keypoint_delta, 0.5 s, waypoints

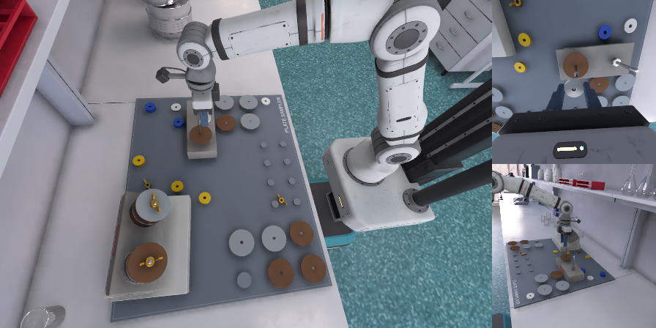R -71 527 423, 0 100 1, -13 -1 99, 37. Base. Camera 710, 9 89 45, 99 -10 0

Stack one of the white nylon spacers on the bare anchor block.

R481507505497501511499501489 B500500500
